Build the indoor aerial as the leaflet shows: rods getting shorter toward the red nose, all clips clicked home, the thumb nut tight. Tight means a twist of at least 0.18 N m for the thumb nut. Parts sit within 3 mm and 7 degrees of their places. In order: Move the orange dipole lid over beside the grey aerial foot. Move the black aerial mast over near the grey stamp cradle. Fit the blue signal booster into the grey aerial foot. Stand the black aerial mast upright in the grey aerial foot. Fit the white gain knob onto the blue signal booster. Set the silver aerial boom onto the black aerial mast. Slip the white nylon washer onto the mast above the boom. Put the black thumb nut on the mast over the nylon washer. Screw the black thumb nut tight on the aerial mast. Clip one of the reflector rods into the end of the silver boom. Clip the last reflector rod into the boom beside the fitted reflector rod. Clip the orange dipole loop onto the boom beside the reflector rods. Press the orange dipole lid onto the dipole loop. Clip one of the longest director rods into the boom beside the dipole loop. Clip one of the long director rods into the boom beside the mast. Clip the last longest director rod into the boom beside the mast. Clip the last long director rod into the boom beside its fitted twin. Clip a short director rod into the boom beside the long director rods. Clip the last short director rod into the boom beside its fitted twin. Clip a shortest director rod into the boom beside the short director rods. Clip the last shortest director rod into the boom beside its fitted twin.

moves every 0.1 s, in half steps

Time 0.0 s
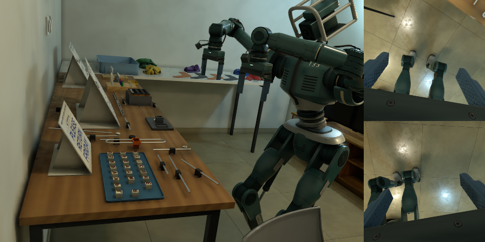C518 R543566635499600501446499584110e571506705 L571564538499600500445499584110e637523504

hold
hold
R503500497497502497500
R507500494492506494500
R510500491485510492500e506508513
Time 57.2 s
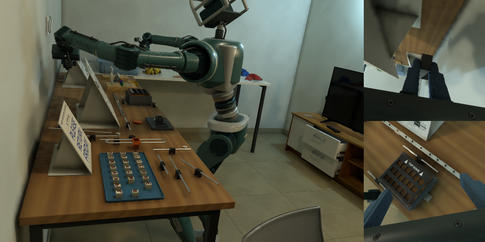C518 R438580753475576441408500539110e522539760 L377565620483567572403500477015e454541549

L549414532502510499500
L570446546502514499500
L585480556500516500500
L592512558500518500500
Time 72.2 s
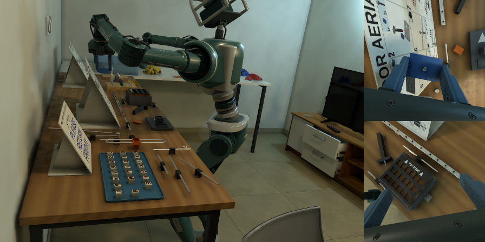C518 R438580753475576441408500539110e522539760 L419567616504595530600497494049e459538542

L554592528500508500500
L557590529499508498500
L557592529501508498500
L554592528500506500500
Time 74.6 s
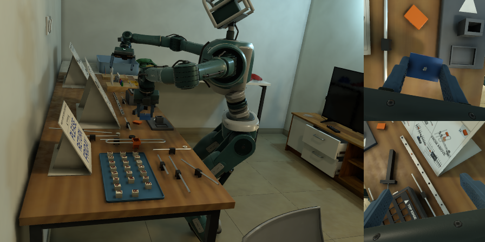C518 R421580719496576436400500506110e498539753 L470615607499595530599497514049e510550527

B482476579
B483477575
B484479570
B486482563
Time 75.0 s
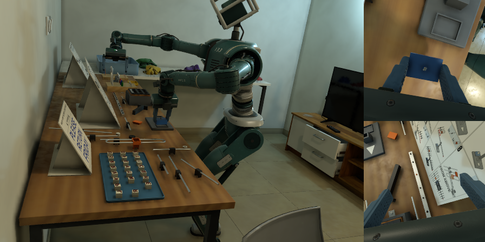C518 R417580692512576437402500482110e484539744 L492615594492595529592497538049e545550527

L500500500 B487484554
B490487544
B492491532
B496495519
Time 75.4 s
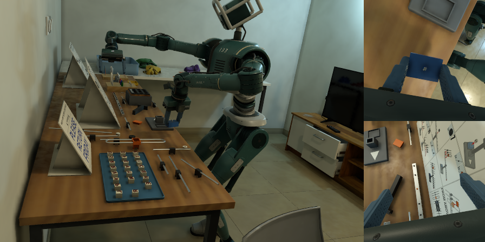C518 R417580678519576438405500470110e477539737 L503615591488595528587497549049e567550530

hold
hold
hold
hold
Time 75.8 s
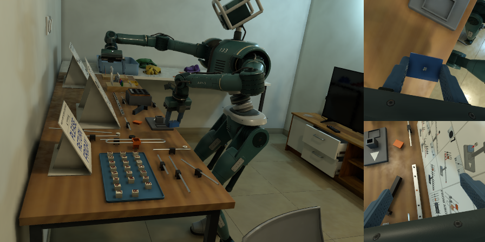C518 R417580678519576438405500470110e476539737 L503615590488595528587496549049e568550531

L493502519500504500500
L482504539500510500500
L470506563499516498500
L463508580499518498500
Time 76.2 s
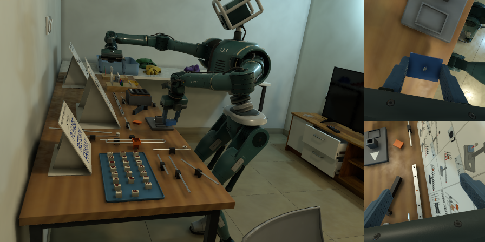C518 R417580678519576438405500470110e476539737 L499616600492596528591496542049e560551533

L459508589499520498500
L461508587499520498500e408506548
L470506569500516500500
L479504548500512500500
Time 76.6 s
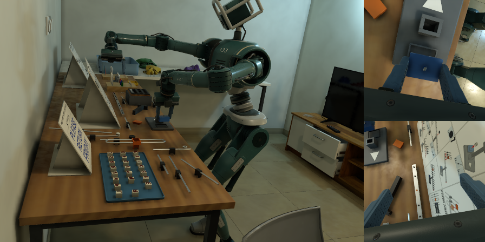C518 R417580678519576438405500470110e476539737 L491618616496596528595495530049e541553542

L490502524
L496500507500502500500
hold
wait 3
L501508498
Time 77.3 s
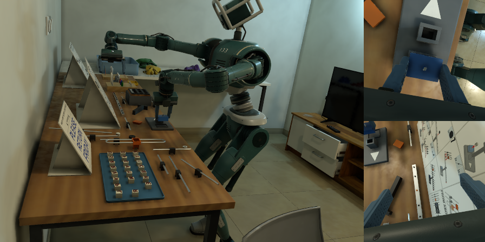C518 R417580678519576438405500470110e476539737 L490618617497596528596495528049e538553544

L503518495498498501500
L503522495
L503518497
L501514498
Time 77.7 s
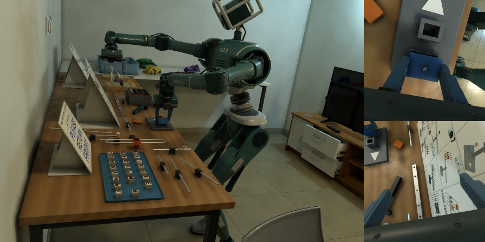C518 R417580678519576438405500470110e476539737 L491622617496596527596496529049e539555544

L500510500
L498508501
L498506501
L497504503
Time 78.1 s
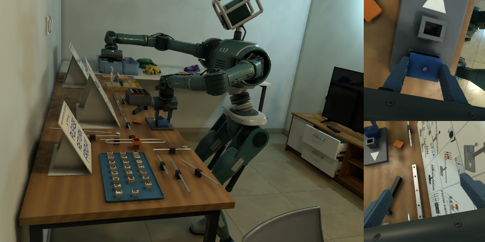C518 R417580678519576438405500470110e476539737 L491624616496596527596495529049e539556545

L493502504
L495502504503498503500
L498504501506498507500
L502506499507500510500
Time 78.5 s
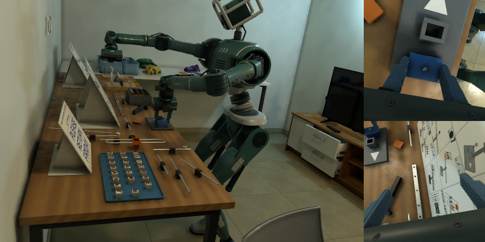C518 R417580678519576438405500470110e476539737 L490624617495596528595496530049e539557544

L502508499507500510500
L502504499504500507500
hold
hold
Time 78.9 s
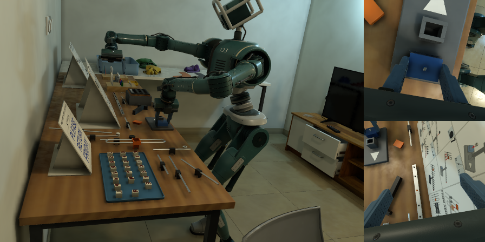C518 R417580678519576438405500470110e476539737 L490625617489594532596501529049e542558542

L500510500
L501514502
L501520502
L499526504
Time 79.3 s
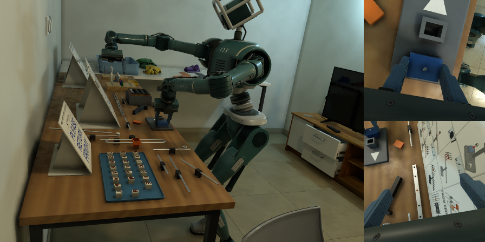C518 R417580678519576438405500470110e476539737 L490625617489594532596501529049e542558543

L499530504
L499532504
hold
hold
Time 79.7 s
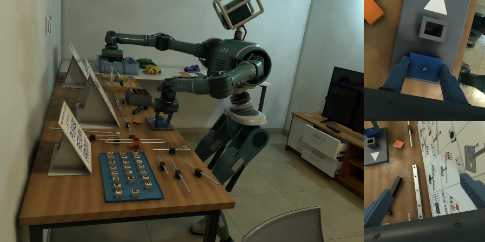C518 R417580678519576438405499470110e476539737 L490625617490594532596501529049e542558543

L501522504
L501514502
L501508502
L500502500
hold
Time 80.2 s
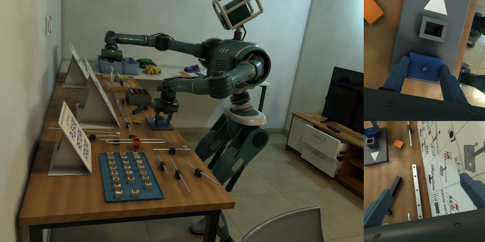C518 R417580678519576438405500470110e476539737 L490625617490594532596501529049e542558542

L500500500
hold
hold
L500500500500500500510
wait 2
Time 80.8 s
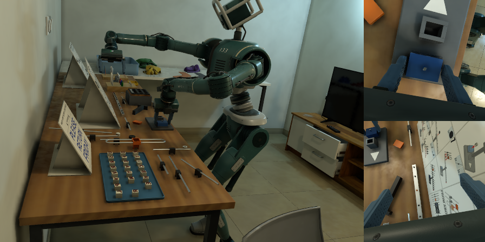C518 R417580678519576438405500470110e476539737 L490625617490594532596501529059e542558542

hold
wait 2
R509506504506512498460 L500482500
R518510505510524499460 L499460496e499472496
R525512507514532498460 L489440478491500496500e493458498
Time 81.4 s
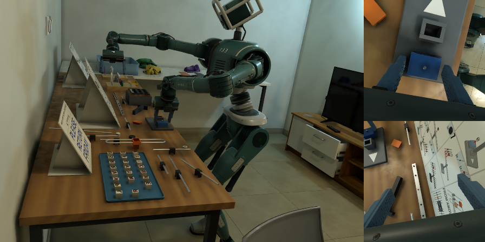C518 R419581678515579440403501478098e478538742 L490621616490594532596501529059e542556542

R528512509514536498460 L479434456482500495500
R528514509513536496460 L469432438477500492500
R528514509513536496460 L467434430472500491500
R529514508516536497463 L467436429472500489500
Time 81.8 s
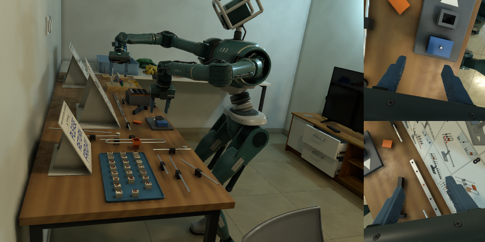C518 R424584679502584446400505504062e483535753 L485607605494598517596500529059e540546543

R529514508516536497500 L468442432472500491500
R528514511515536496500e516476518 L474452445477500494500
R528512511515536496500e515474514 L481466462484500496500
R528512511515536496500e514476513 L490484480491500496500
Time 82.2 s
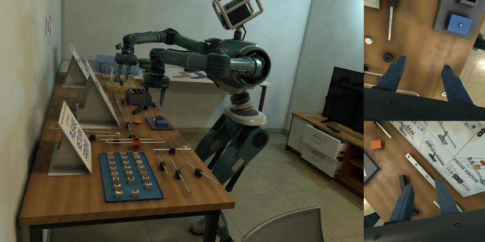C518 R431587681492590457405506530034e487530757 L479596594499600501596500529059e537539545

R530512510514538498500e510478507 L498494492
R531514512516538497500
R530512510515536496500
R530512510515536496500
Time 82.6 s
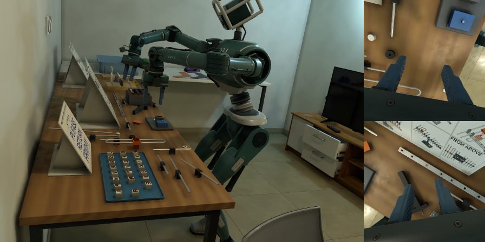C518 R436589683485594468415504552034e489525759 L479595593500600500596500529059e537539545

R530514510513536496500
R528512509511536495500
R525514507510536491500
R520512505507536488500e496486485
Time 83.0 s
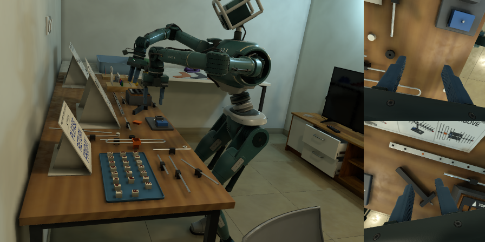C518 R442592685482597481431501572034e489523757 L479596593500600500596500529059e537539545

R520512503502536485500e493492483
R517512501499536484500e494494487
R517514501499536484500e493502490
R516514499501536483500e490518495
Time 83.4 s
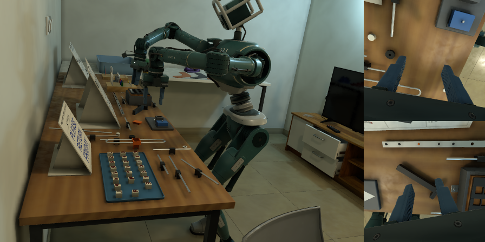C518 R447595685490599487455507589034e488521754 L479596593500600500596500529059e537539545

R516512499501536483500
R516512499500536485500
R516512499500536485500
R518512499499536484500
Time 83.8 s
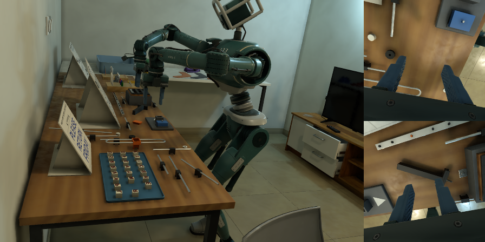C518 R450597685497599489478511597034e486524754 L479596593500600500596500529059e537539545

R515512500500534485500
R510506499502520491500
hold
R500500500
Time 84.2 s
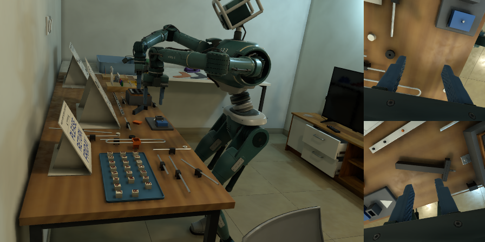C518 R452599685504599489497511599034e486525753 L479596593500600500596500529059e537539545

hold
hold
hold
R508504500500516494500
R514510498500530487500
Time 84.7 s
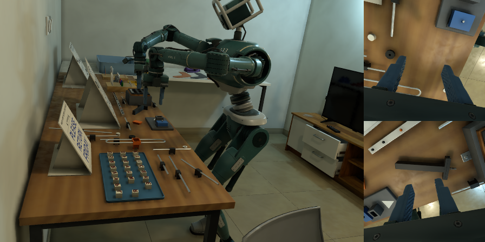C518 R453600685506599489505511599034e486525753 L479596593500600500596500529059e537539545

R516512499499536484500
R516512499499536484500
R516512499499536484500e500500500
R518512497500536485500
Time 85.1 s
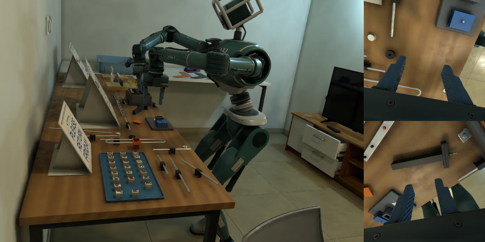C518 R457602684515598486532509594034e485526753 L479596593500600500596500529059e537539545

R516510497502536485500
R516510497501536483500
R516512497499536484500
R513512496498536486500
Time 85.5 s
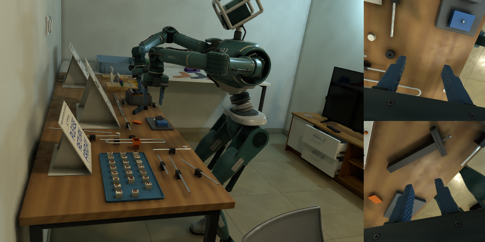C518 R460604684521596482553504585034e485527753 L479596593500600500596500529059e537539545

R511512495494536487500e506524519
R506512492493536490500e506528521
R502512491489536491500e508522521
R499510488488536493500
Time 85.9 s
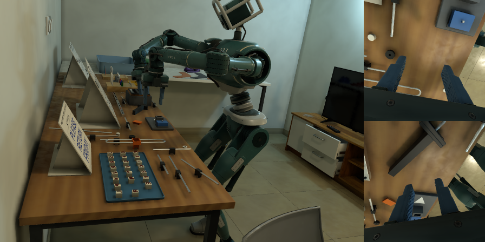C518 R461607682523592469576503565034e486532757 L479596593500600500596500529059e537539545

R494510487486536494500
R492510488486536496500
R492510488484536496500
R492510488484536496500
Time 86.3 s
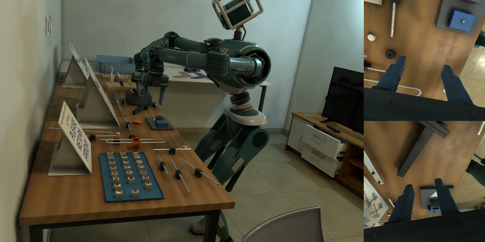C518 R459609680516588454590506542034e489535762 L479596593500600500596500529059e537539545

R493510490484534496500
R491508490486534496500
R491510490486536496500
R490510488484536496500
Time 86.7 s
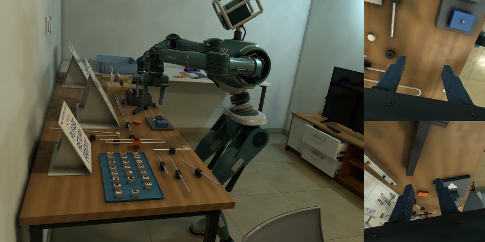C518 R457611677505582443598506517034e492538766 L479596593500600500596500529059e537539545

R490510488484536496500
R491510490484536496500
R491508490484536496500
R489508491486536496500
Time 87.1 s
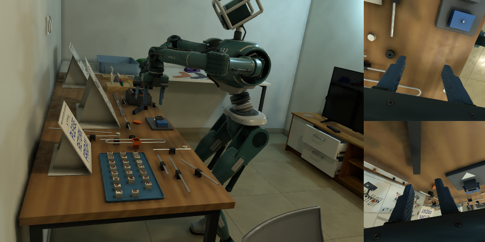C518 R455613675491575434599504490034e494540769 L479596593500600500596500529059e537539545

R490508493486532496500
R492506494489528497500e507508508
R495504497493518498500
R498502499
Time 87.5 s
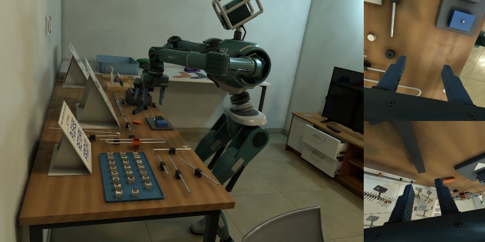C518 R454614674481571432596500474034e495541770 L479596593500600500596500529059e537539545

hold
hold
R498520507500502500500
R498540513
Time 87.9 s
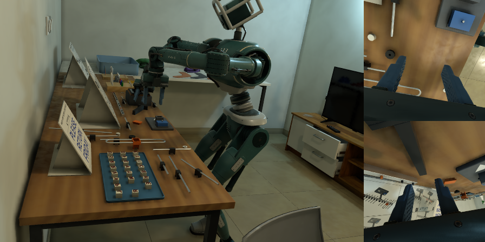C518 R453617675481571432596500473034e495542770 L479596593500600500596500529059e537539545

R499552511500502500500
R499550504
R500536500
R500520500
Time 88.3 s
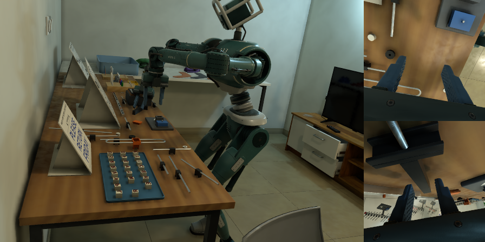C518 R453625676480571432596500472034e494546768 L479596593500600500596500529059e537539545

R500510500
hold
hold
R500500500500500500466
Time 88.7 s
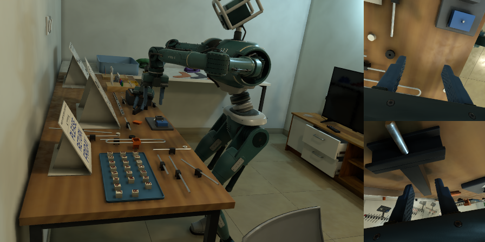C518 R453627676480571432596500472034e493546768 L479596593500600500596500529059e537539545

hold
hold
hold
hold
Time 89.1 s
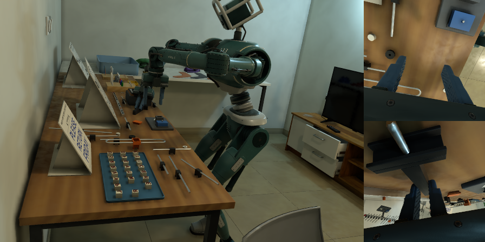C518 R453627676480571432596500472015e493546768 L479596593500600500596500529059e537539545

hold
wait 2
R500478500
R503456497504496499500
R512452490510486499500 L500500500
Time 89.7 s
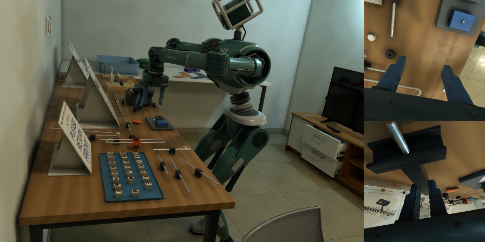C518 R454621676482572433597501474015e494545769 L479596593500600500596500529059e537539545

R523466485516476499500e487470483
R528480481521470500500e481474477
R530488481523468501500e477476471
R530492481523468506500
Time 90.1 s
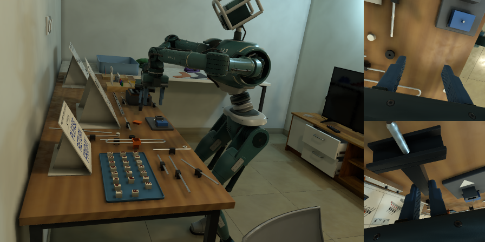C518 R460617672495581442600503496015e491539765 L479596593500600500596500529059e537539545

R529490479522468510500
R527492479520470513500e481488472
R525492480517470516500e482494474 Le502492501
R525492480516470518500
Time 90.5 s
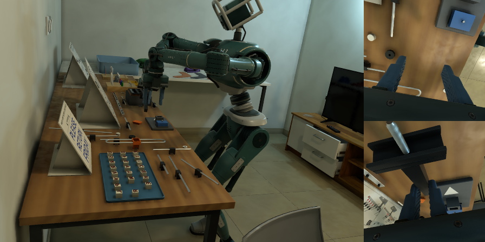C518 R465615667498588453597512519015e487536759 L479596593500600499596500529059e537539545

R525492478514470521500
R525494478516470520500
R523492479516470520500e483486463
R523490479514472521500e485496469
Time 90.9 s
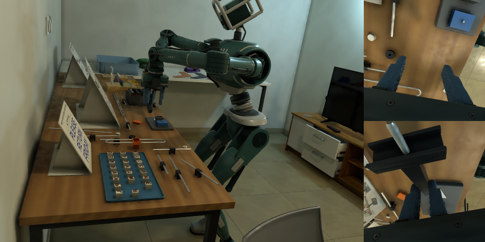C518 R470614663493593463588523542015e483532751 L479596593500600500596500529059e537538545

R525492478514472521500e484494467
R523492479514470521500
R523490479514470521500
R523490479514470521500
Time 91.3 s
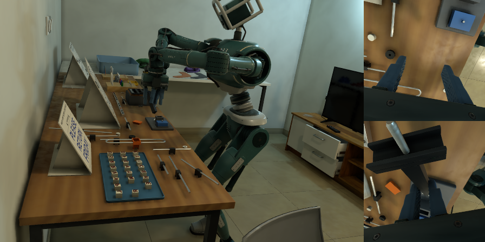C518 R475612658486595471573529562015e480530743 L479596593500600500596500529059e537538545

R523490479517470522500
R522490477517472522500
R522490477514472521500
R523490479514470521500e496474443
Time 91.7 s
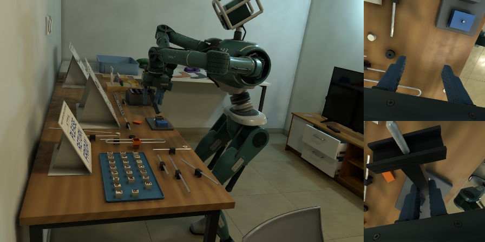C518 R480610653477595478553531579015e477526732 L479596593500600500596500529059e537538545

R523490479516470520500e498472438
R522490477516470520500e500472437
R520490477514472521500e504476436
R520490477514472521500
